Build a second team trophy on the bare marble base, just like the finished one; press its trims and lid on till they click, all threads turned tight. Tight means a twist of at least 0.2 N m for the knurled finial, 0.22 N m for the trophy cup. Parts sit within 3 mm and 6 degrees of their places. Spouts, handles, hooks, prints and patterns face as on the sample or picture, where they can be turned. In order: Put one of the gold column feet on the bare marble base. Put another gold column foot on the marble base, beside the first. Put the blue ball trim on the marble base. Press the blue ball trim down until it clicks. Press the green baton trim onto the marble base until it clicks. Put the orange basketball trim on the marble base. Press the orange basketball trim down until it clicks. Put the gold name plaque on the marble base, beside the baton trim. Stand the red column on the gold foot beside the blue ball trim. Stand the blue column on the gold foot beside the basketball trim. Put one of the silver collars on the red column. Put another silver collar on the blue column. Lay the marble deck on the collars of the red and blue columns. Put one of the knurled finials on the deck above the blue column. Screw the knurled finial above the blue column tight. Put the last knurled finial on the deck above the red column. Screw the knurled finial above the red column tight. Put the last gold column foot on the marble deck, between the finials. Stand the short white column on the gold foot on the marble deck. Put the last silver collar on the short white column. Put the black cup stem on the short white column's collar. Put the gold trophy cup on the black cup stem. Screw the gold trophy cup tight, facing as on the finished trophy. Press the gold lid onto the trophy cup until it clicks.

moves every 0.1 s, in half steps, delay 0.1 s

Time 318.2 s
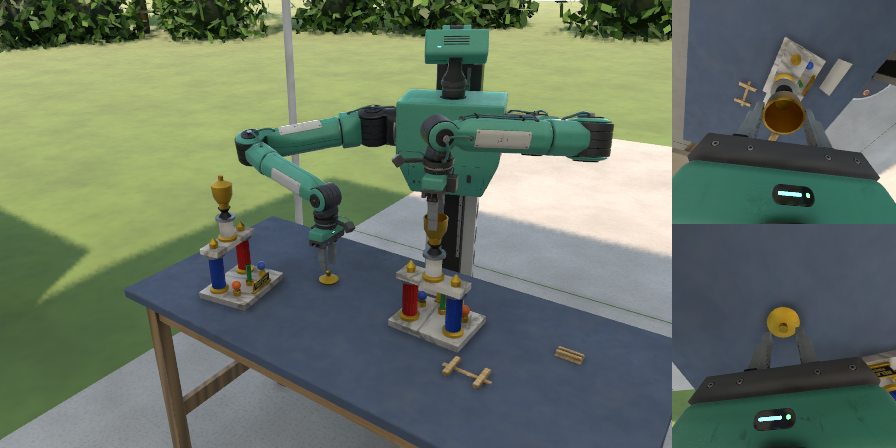C525 R485706624499600500445500417034e427634693 L552642558501600500563500578057e643600578

L504498501500612500500
L504498501500610500500e495512497
L502498502500608500500
L502498502500586500500
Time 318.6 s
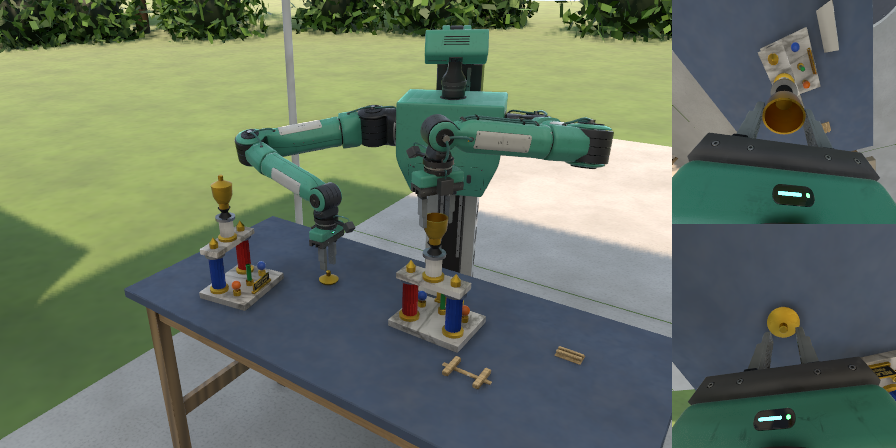C525 R485706624499600500445500417034e427634693 L552642558501600499599500517057e642603577

L502498502500556500507
L502498502500500500500e496496501
L503498504500448500500e498490502
L502498502500414500500
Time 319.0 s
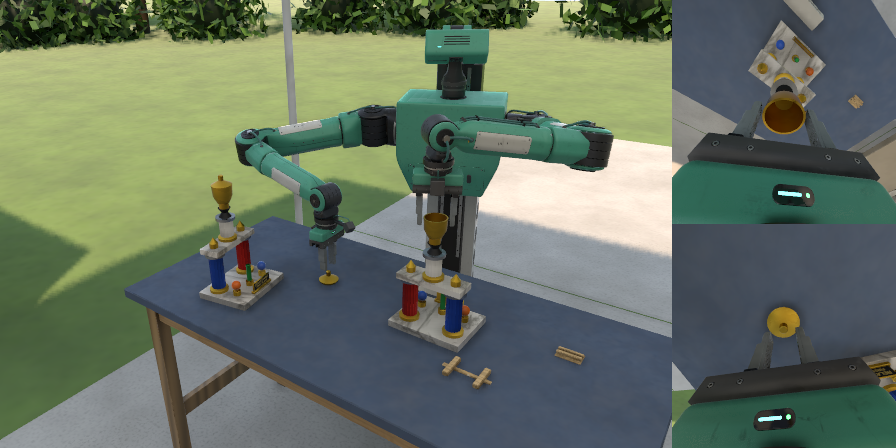C525 R485706624499600500445500417034e427634693 L552642558501600499600499502064e642603577

L504498501500396500500
L504498501500388500500e498490502
L502498502500388500500
L502498502500388500500e499484504
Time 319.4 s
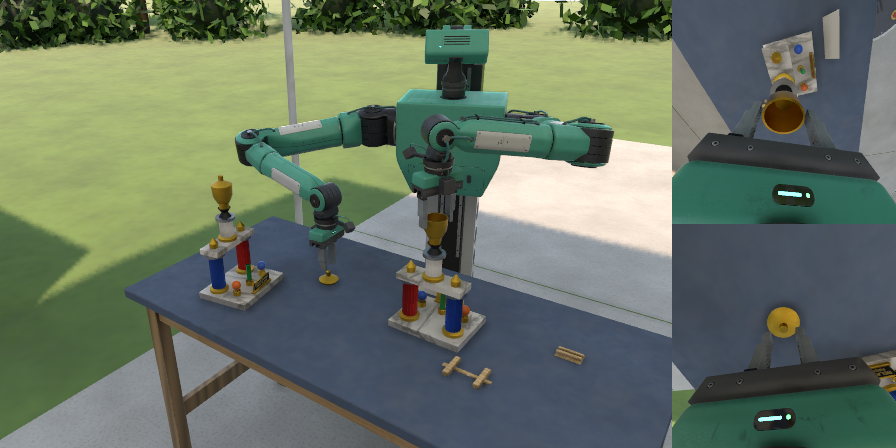C525 R485706624499600500445500417034e427634693 L553642558501600500576500566064e642601578

L502498502500388500500
L502498502500388500500e499486504
L502500502500388500500
L502496502500388500500e499486504
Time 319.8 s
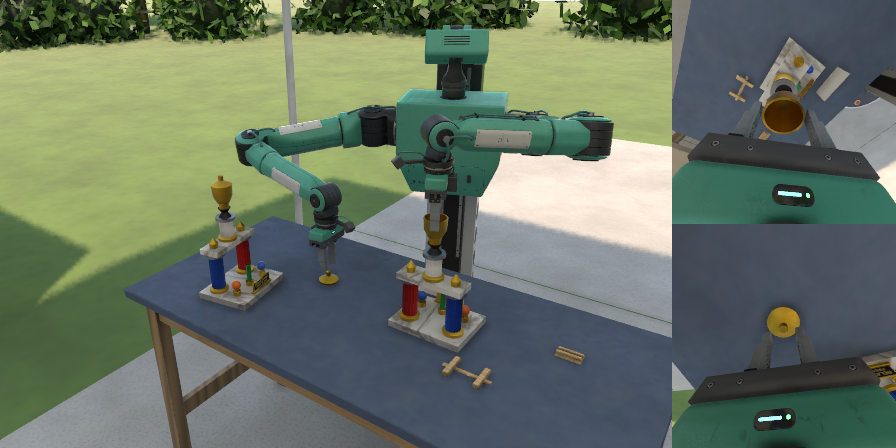C525 R485706624499600500445500417034e427634693 L553642558501600500502500600064e643598579

L502498502500388500500
L502498502498388500500e499484504
L504498501500388500500
L502496502500390502500e499482506
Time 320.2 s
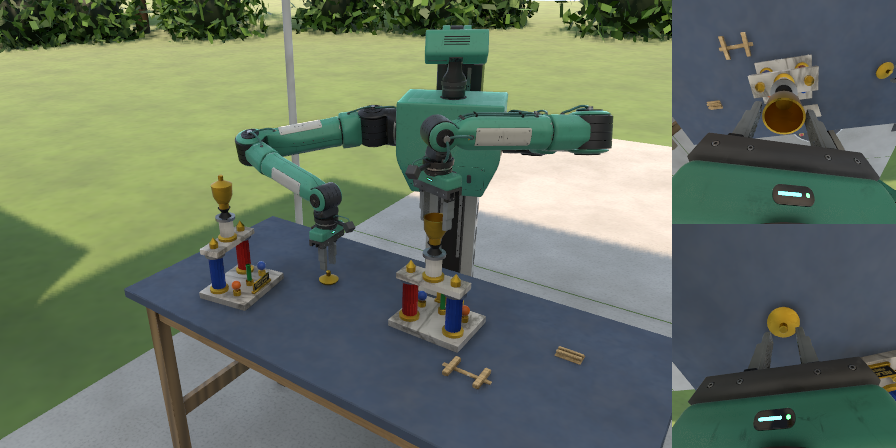C525 R485706624499600500445500417034e427634693 L552642558501600500427501569064e643594580

L502500502500388502500
L502498502500390500500e497482507
L504498501500388500500
L502498502498388500500e498478509
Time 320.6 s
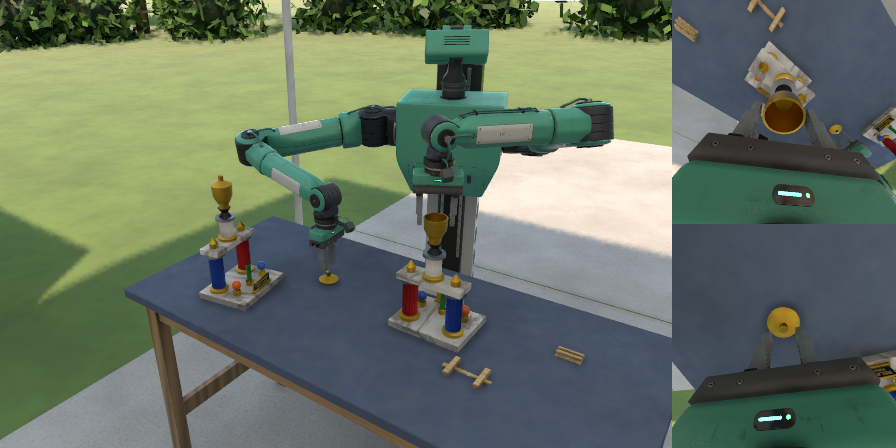C525 R485706624499600500445500417034e427634693 L553642558500600500400500493064e643589581

L502498502498392500500
L502498502500414500500
L502498502500440502500
L504498501500470502500e496492503
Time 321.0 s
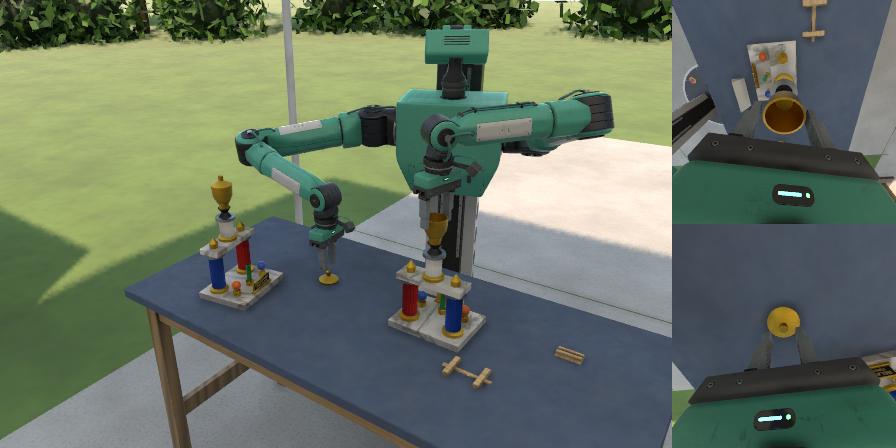C525 R485706624499600500445500417034e427634693 L552642558500600499432500426064e643586583

L504498501500490500500
hold
hold
L502498502500530500491
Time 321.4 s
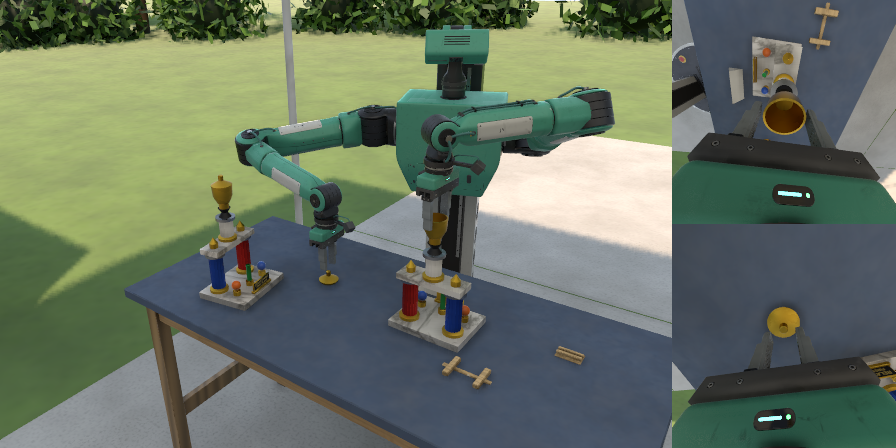C525 R485706624499600500445500417034e427634693 L553642558500600500436500423064e643585583

L502498502500560500500
L502498502500582500500
L502498502500596500500e499520492
L503498504500602500500
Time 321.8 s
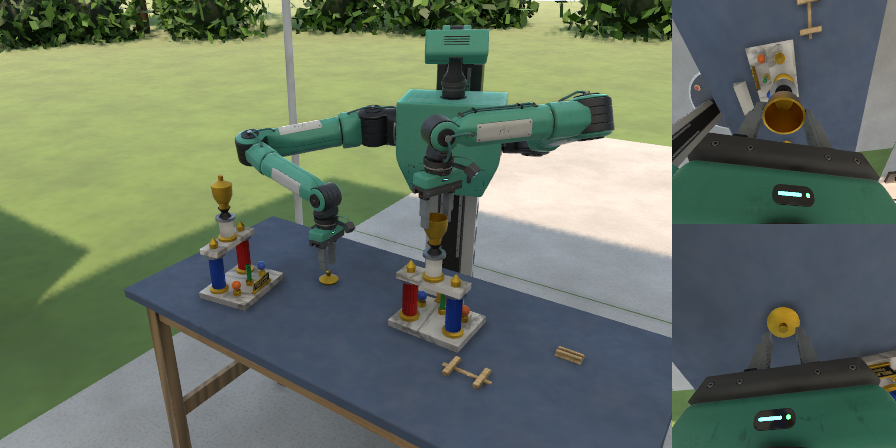C525 R485706624499600500445500417034e427634693 L552642558500600500408500461057e643589582

L503498504500598500500
L502498502500482500500e496498501
hold
L502498502500474500497
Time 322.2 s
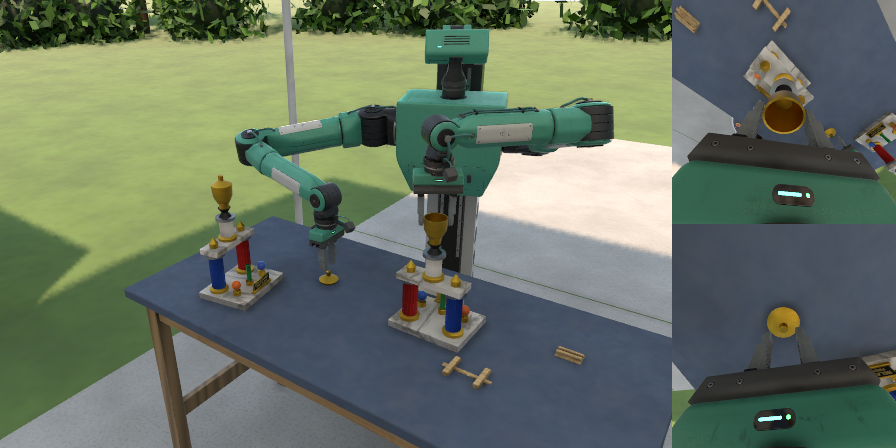C525 R485706624499600500445500417034e427634693 L552642558500600499402500481057e643589581

hold
hold
L502498502500506500500
L502498502500514500500
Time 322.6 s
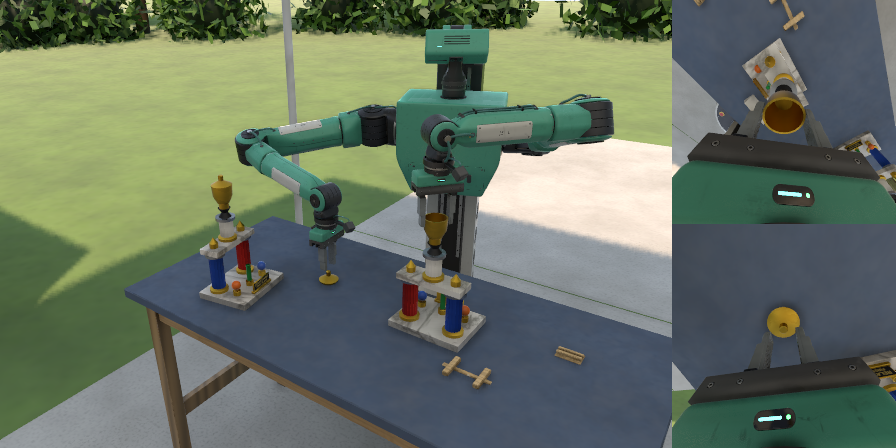C525 R485706624499600500445500417034e427634693 L552642558500600500401500484056e643589581

L502498502500514500500
L502498502500512500500
hold
hold
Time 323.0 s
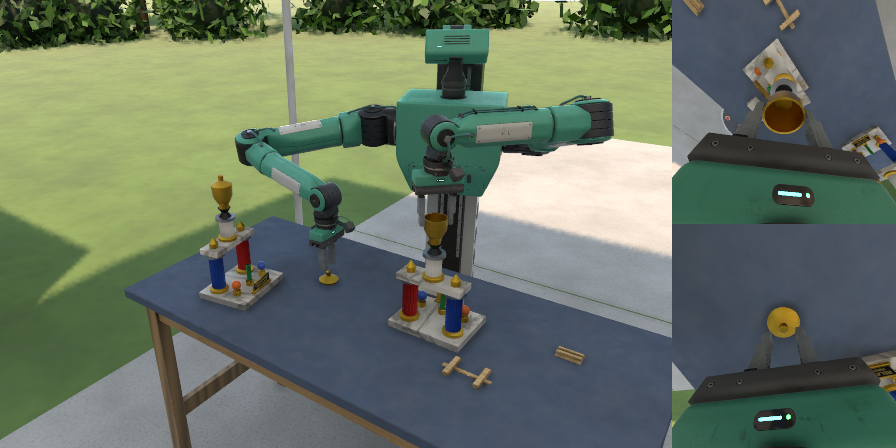C525 R485706624499600500445500417034e427634693 L552642558500600500401500490056e643590581

hold
R504516501
R504532501
R504532501
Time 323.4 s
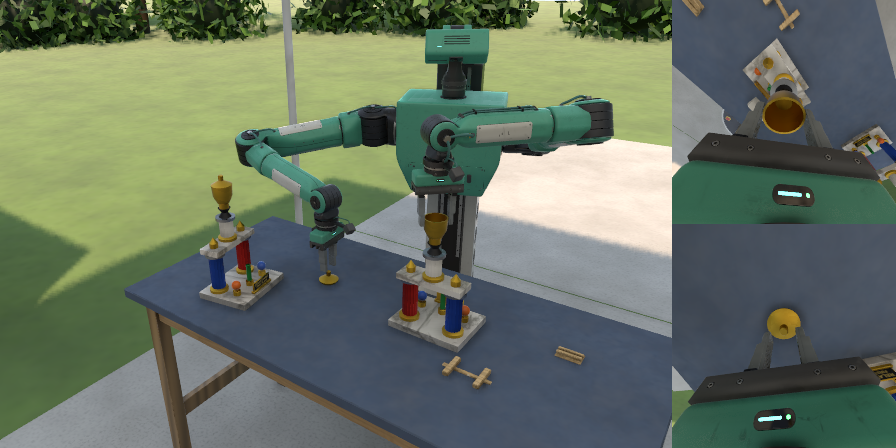C525 R485710624499600500445500417034e427635693 L552642558500600500401500490056e643590581

R502522502
R502512502
hold
hold
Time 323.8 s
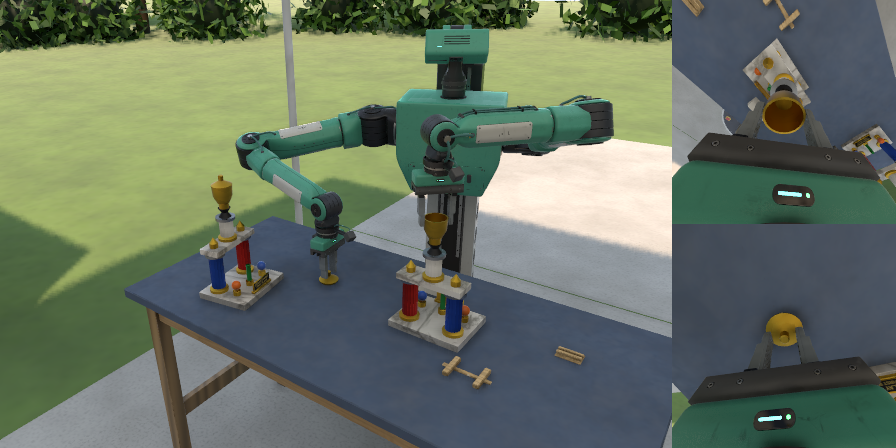C525 R485713624499600500445500417034e427636692 L552642558500600500401500490056e643590581

R502498500500500500466 L502498502498502500515
hold
L502496502
hold
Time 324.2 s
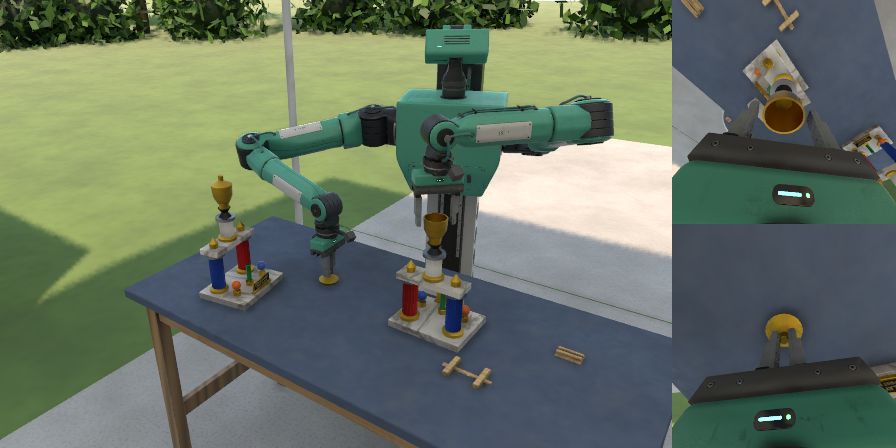C525 R485713624500600500445500417013e427636692 L552642558500600499400500491071e643590581

L502498502
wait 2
R502478502 L502478502
R502458502 L502456502
R504438501 L503432504
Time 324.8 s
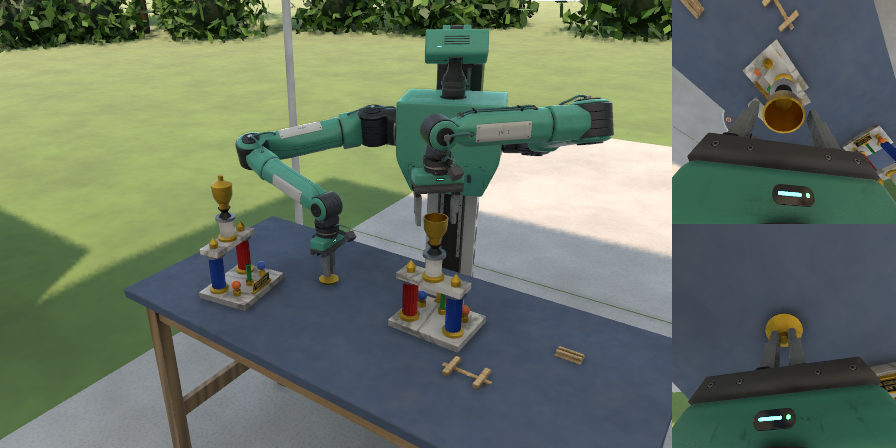C525 R485709624500600500445500417013e427635693 L552637558500600499400500491071e643588582

R508426499 L505424503e492468514
R512412490 L519432505e506470513
R521402482 L537452512e526480509
R532402474 L564474517e556492506
